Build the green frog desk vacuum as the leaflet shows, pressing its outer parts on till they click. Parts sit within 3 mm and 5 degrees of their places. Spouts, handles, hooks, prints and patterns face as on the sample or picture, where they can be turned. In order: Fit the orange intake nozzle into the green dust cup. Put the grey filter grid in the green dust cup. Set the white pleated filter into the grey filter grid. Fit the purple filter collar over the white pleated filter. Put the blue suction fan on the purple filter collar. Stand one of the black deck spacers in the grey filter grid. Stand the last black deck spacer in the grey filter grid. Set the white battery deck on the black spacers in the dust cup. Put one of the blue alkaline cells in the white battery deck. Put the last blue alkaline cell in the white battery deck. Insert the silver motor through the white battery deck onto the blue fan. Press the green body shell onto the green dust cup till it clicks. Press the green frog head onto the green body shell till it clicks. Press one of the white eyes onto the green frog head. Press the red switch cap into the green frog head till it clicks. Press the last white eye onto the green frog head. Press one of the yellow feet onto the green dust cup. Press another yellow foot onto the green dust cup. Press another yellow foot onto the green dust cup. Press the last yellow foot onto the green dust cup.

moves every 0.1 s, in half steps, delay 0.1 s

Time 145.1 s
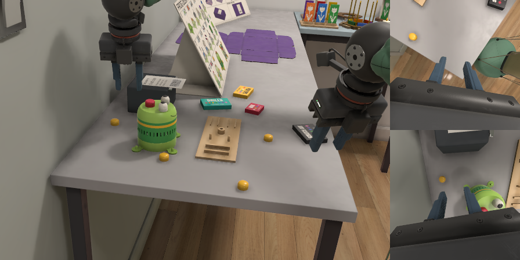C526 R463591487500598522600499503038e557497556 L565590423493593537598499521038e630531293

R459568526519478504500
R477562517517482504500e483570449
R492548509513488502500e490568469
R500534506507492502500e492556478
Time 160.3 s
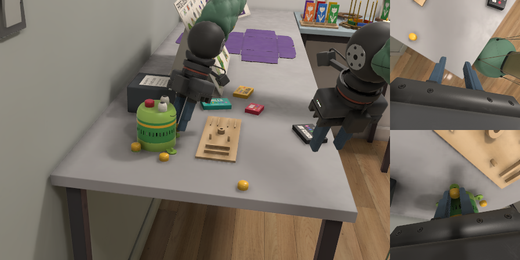C526 R494612480472593475566500425020e567502591 L565590423493593537598499521038e630531293

R501504502
R503504503
R503504503
R501504502
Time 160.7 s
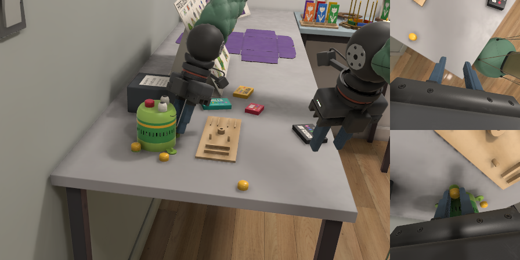C526 R494614480472593475566500425020e566503590 L565590423493593537598499521038e630531293

R501506502
R501508502
R501510502
R503516503
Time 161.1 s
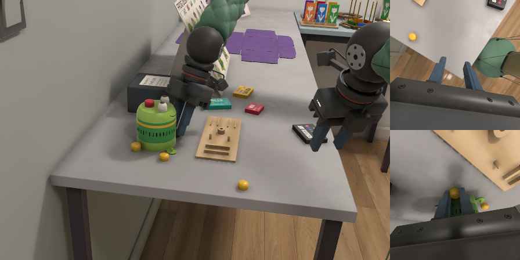C526 R494615479471592475566500425020e566504590 L565590423493593537598499521038e630531293

R503522503
R503528503e488520479
R501532502
hold
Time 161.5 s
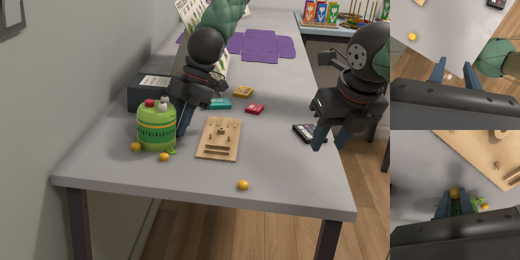C526 R494615480471592474566500425020e566504590 L565590423493593537598500521038e630531293

hold
R503518503 L484504503492500499500
R503504503502500496510 L468510506482500497500
R503502503502500496506 L455512509475500495500
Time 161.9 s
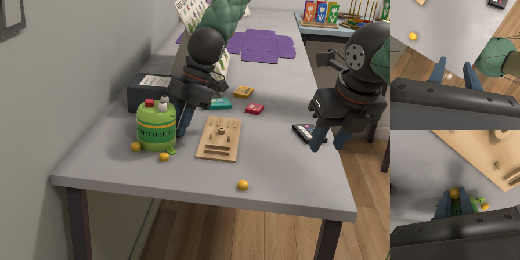C526 R494615480470592474566500425020e566504590 L563591423493594534598500521038e628531294

L447512508472500495500
L444514508469500495500
R506492500e492512488 L444518508466500494500e409486569
R511478504e499500498 L442520509466500494500e409484575
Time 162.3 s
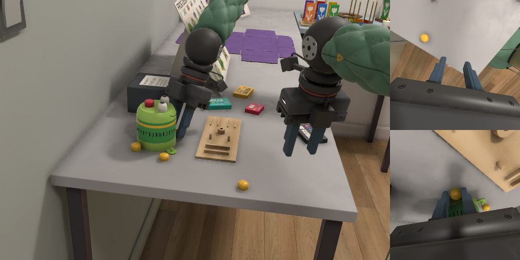C526 R493616480472593475566500425027e566504590 L552595424497599515598499521038e611530304

R517462514500500500500e506490510 L442518509466500494500
R534452531505500496500e515480524 L446522507468500493500
R554454549508500491540e523472533 L446524507468500493500
R567454561511500488540 L450528506469500495500
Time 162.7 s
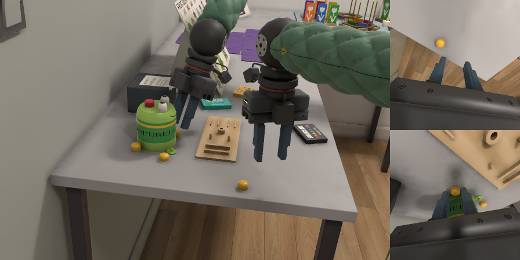C526 R497610483473593476566500425026e569500594 L539600426503600491598499521038e594526320

R572462570511500488540 L460530505472500495500
R578466573511500485540 L474530504479500497500
R578470573511500485520 L488522502487500500500
R578472570512500487500e536514558 L499512498
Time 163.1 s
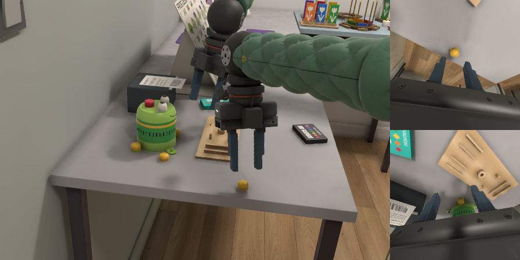C526 R512601497482597484566500425066e578492606 L529607427507595471598499521038e583526333

R581470571512500487500e539518561
R579472572511500485500 L503498500500500500500
R576472572511500485500
R569476562512500487500
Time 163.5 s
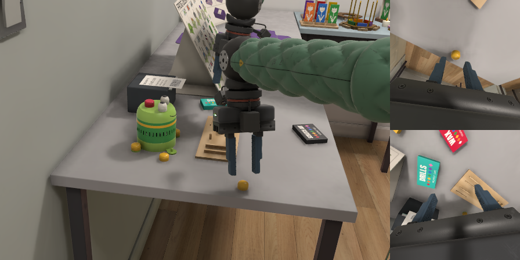C526 R529596513491599492566500425081e589491620 L529609427507595468598500521038e582526335

R558480553509500489500e531512537
R542484538506500492500e521530532
R529490525505500493500e510526518
R516492513e498512501
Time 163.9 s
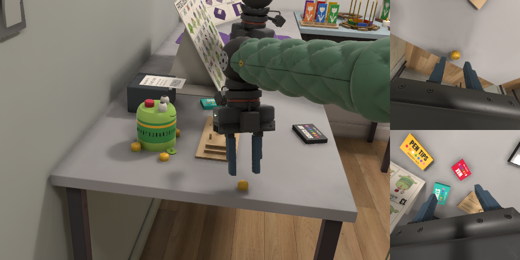C526 R541592524498600498566500425081e598493630 L529609427507595468598500521038e582527335

hold
hold
hold
hold
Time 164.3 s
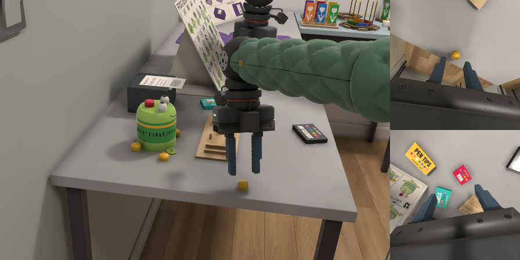C526 R543591526500600499566499425081e599494632 L529609427507595468598500521038e582527335

hold
R503498497
R502496496
R502496496
hold
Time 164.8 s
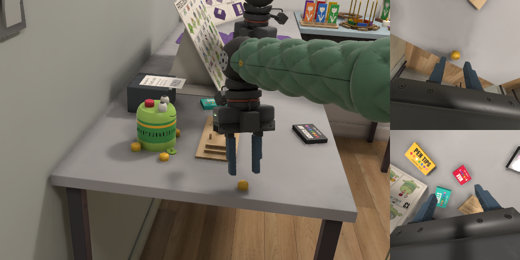C526 R543591526500600499566499425081e599494632 L529609427507595468598500521038e582527335

hold
L502512496
L502526493
L503532495
L503526497
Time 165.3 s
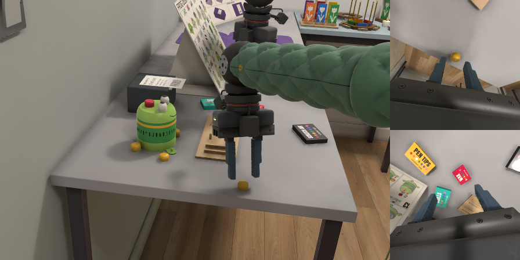C526 R543591526500600499566499425081e599494632 L529612426507595468598500521038e582528335

L502514499
hold
L503498500
L504498499500500500462
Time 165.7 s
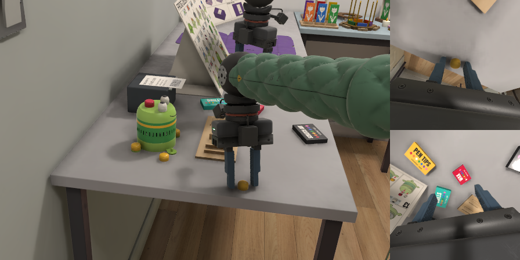C526 R543591526500600499566499425081e599494632 L529616426507595468598500521038e581531335

hold
L502498499
hold
hold
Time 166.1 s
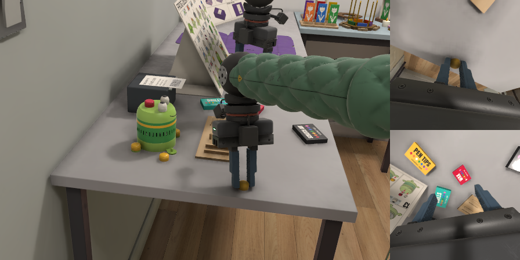C526 R543591526500600499566499425081e599494632 L529616426507595468598500521020e581531335

hold
hold
hold
L502500496
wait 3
R516498500 L500482503e490490513
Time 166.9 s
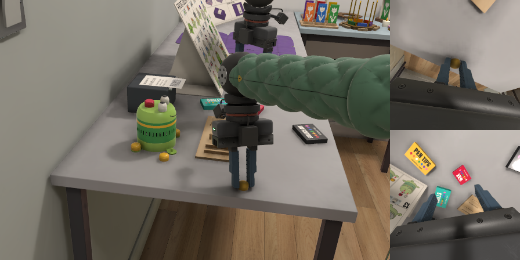C526 R543591526500600499566499425081e599494632 L529616426507595468598500521020e581531335

R528498500 L498464513500498500500e486482520
R533496501 L487456540500492500500
R528494500 L477458566500490500500
R517498499 L467466585500488500500
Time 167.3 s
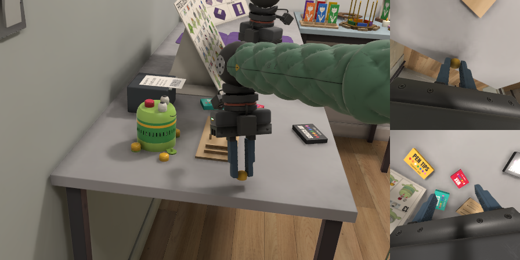C526 R547591526500600499566500425081e601494633 L528610430508595468597500524020e579527338

L465474592500486500500
R502498499 L467480594500486500500e453504593
L465478598501488502500e453500600
L464480593501488502500e459504600
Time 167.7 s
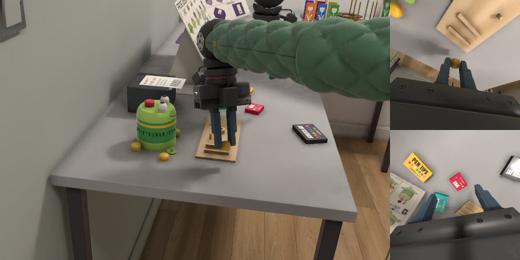C526 R549591526500600499566499425081e601494634 L520605450512594469594499534020e569527356

L464482591501486502500
L458480593501486502500
L454482591500488503500
L446482582498488501500e473508614
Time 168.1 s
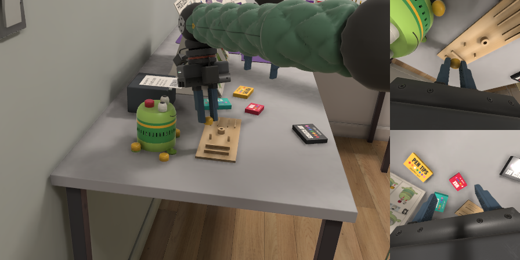C526 R549591526500600499566499425081e601494634 L511601471515595471590499543020e561527377

L437480577500486500500e479508615
L424480562501486502500e485508609
L413482542501486502500e490512608
L405484515501488502500e493510600
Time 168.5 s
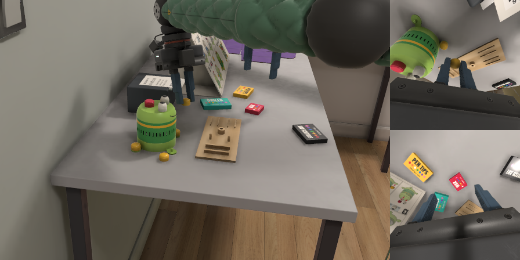C526 R549591526500600499566499425081e601494633 L497598488518594472586500552020e557527399

L401494492500488503500e496514598
L411516476500488503500e501530585
L429536469500488503500e504542576
L460554468500490503500e504548551
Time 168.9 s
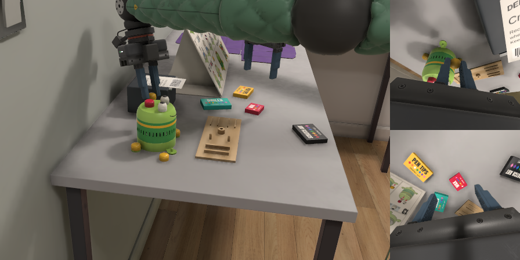C526 R549591526500600499566499425081e601494633 L476597489520594474580499560020e556529415

L485562470500490503500e505548530
L502554477
L507532484500498500500
L508514494
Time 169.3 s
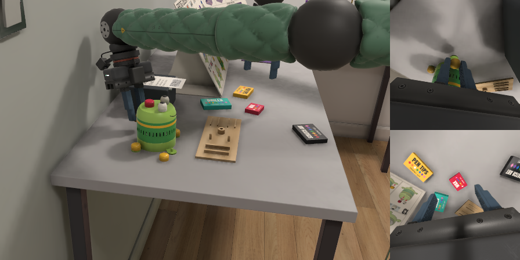C526 R549591526500600499566499425081e601494633 L471610484521595475576500565020e557536417

L505504496
hold
hold
hold
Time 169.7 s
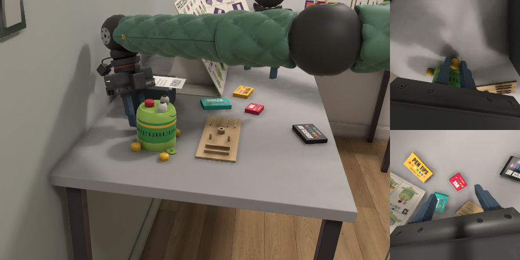C526 R549591526500600499566499425081e601494634 L471612483521594475576500565020e557537417

hold
hold
R502496496
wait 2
R502498499
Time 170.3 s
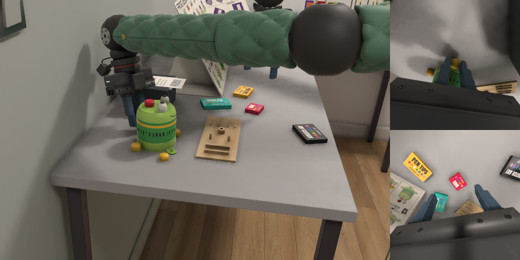C526 R549591526500600499566499425081e601494633 L471612483522594475576500565020e557537417

hold
L506498495
L512498490
L515498487
L511498488
L508500494
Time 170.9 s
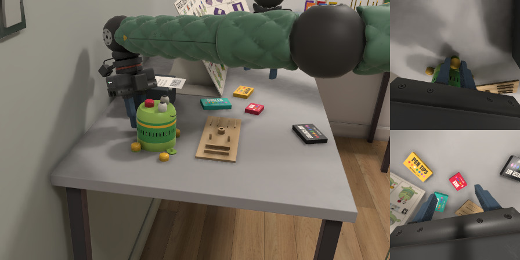C526 R549591526500600499566499425081e601494633 L473612482521594475576500565020e557537413

L505504496
L503504497
L503504497
L503504497
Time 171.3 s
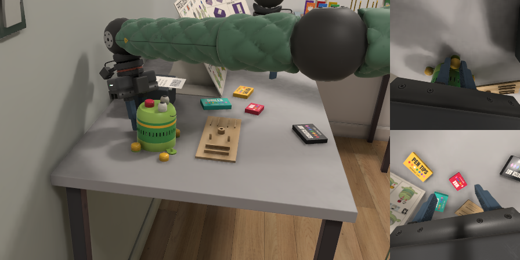C526 R549591526500600499566499425081e601494633 L473614481522594475576500565020e557538412

L503504497
L503506497
L502508499
L502514499
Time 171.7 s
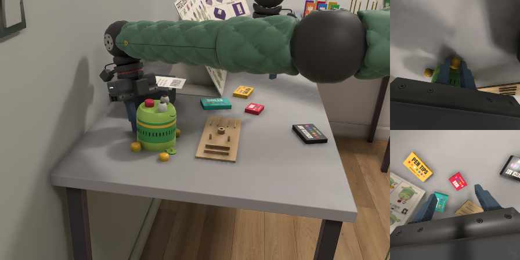C526 R549591526500600499566499425081e601494633 L473615481522594475576500565020e557539413

L504520499
L504526499
L503530497
L503534497
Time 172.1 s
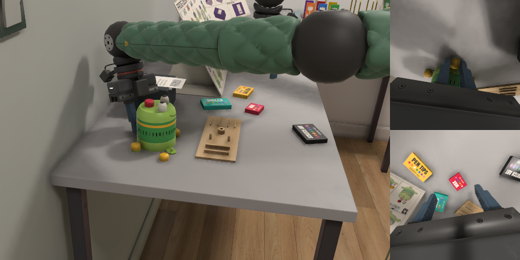C526 R549591526500600499566499425081e601494633 L473615481522594475576500566020e557540414

hold
hold
hold
hold
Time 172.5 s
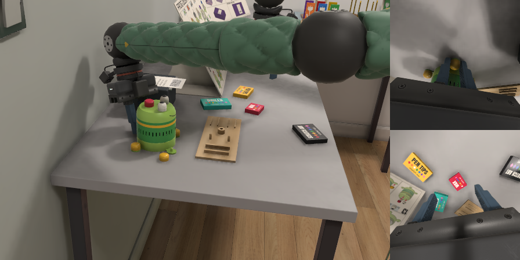C526 R549591526500600499566499425081e600494633 L473616481522594474575500566020e557540416

L503516497
L503504497503500503510e501502507
L503500497503500503506
hold
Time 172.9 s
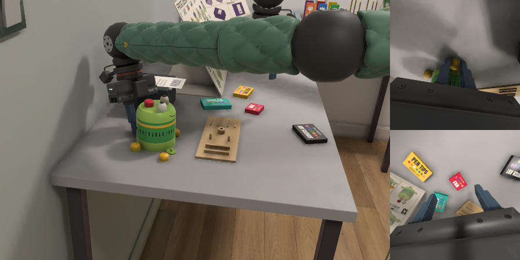C526 R548591526500600499566499425081e600494633 L473616481522594475575500566020e557540415

L506500498
hold
hold
hold
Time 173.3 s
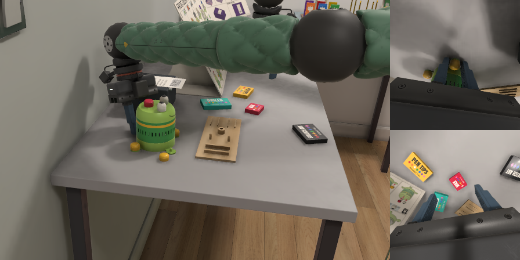C526 R549591526500600499566499425081e601494633 L473616481521594475575500566026e557539414

hold
L504496499
L500480503
L494460508503500500500
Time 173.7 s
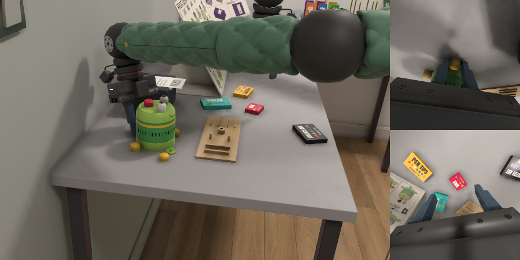C526 R549591526500600499566499425081e601494633 L473616481521595475575500566026e557539413

L489432515508504506500
L486414517514508514512
L486402512519510516500e499458483
L490398501520510514500e498454473
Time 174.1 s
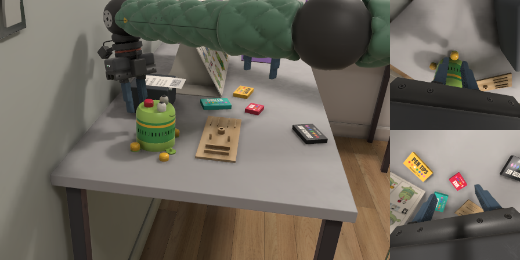C526 R549591526500600499566499425081e601493633 L470601485514597482578500563026e557533411

L503406485519510513500
L516420466519510513500
L530446443519510513500
L542472425519510513500
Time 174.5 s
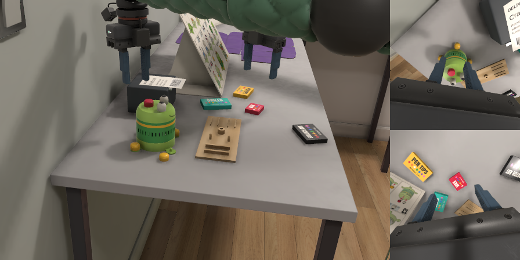C526 R549591526500600499566499425081e601494633 L472581478501600497583501556038e559522387

L549496419520510512500e532522376
L552514419522510510500e540530377
L549532422522510510500e543542387
L544550428522512510500
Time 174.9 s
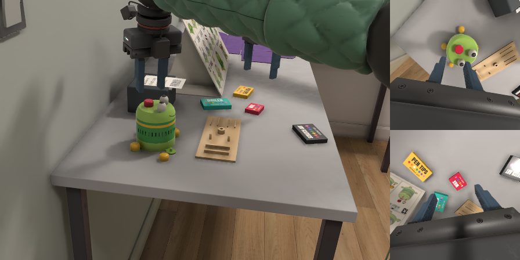C526 R549591525500600499566499425081e601494634 L482583461492599513587501549038e569526357

L536570443522512510500
L526578460521510509500
L519582476518508509500
L511570488516508507500e519560482
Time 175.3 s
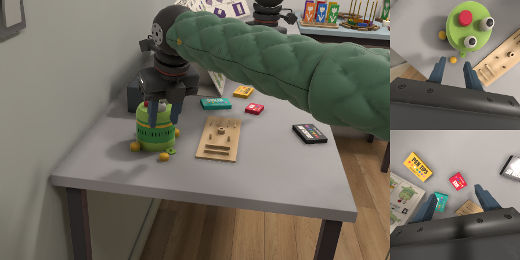C526 R549591526500600499566499425081e601494634 L488598452487596527590500543038e577537343

L506552495512506505500e510544494
L503534497507502502500e504530502
L503518500
L500502500501500502500
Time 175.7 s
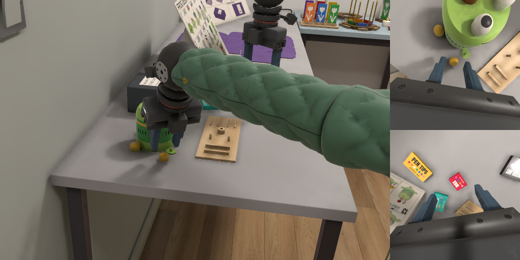C526 R549591526500600499566499425081e601494634 L489609451486593534592500540038e581545338

L502496499
hold
hold
hold
L502512499
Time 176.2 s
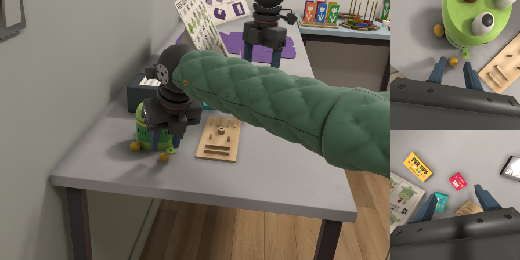C526 R549591526500600499566499425081e601494634 L489609451485593534592500540038e581546338

L502526499
L502530499
L503526497
L504514499
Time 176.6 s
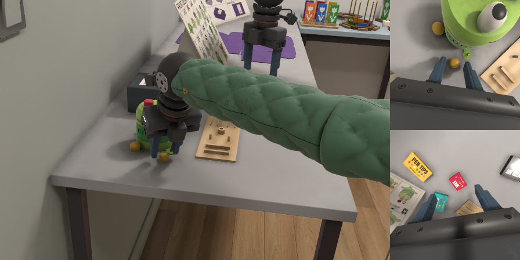C526 R549591526500600499566499425081e601494634 L488614451485593534592500540038e581548339

L502500499
hold
L502496499500500500462
L502498499
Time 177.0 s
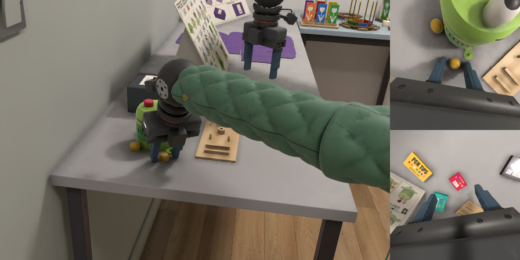C526 R549591526500600499566499425081e601494634 L488616451485593534592500540038e581549339

hold
hold
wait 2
L503482500500496500500
L505466503500488500500
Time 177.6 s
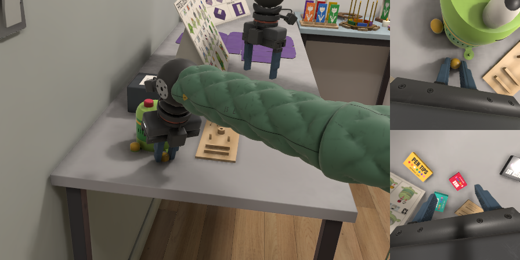C526 R549591526500600499566499425081e601494634 L488616451485593534592500540021e581549339

L515458511500478500500e492482506
L524464519500470500500e492480506
L526482525500468500500
L520498527500472500500
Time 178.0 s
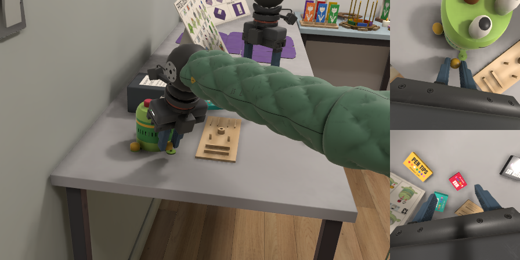C526 R549591526500600499566499425081e601494634 L491609454480593532585500553021e581545338

L510514521500482500500
L501518510500490500500
L498512501
L502502499501498502500
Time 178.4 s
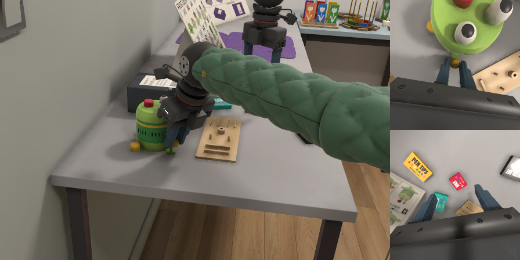C526 R549591526500600499566499425081e601494634 L493611459476593528576500565021e579546340

hold
hold
hold
hold
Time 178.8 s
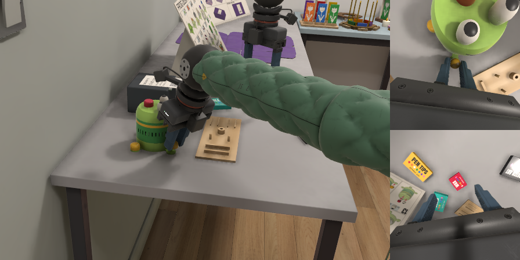C526 R549591526500600499566499425081e601494634 L493612459475593528575500566021e580546340

L498498501
L495498504
L495500504
L498500501
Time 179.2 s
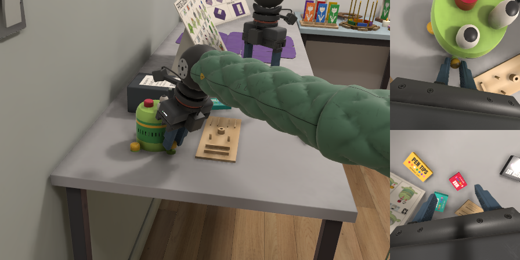C526 R549591526500600499566499425081e601494634 L492612459475593528575500566021e579547341

L500502500
L502504499
L503504497
L503504497
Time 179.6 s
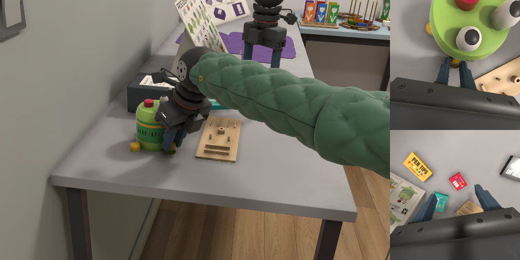C526 R549591526500600499566499425081e601494634 L492613460475593528575500566021e579547342

L502506499
L502506499
L502508499
L502510499
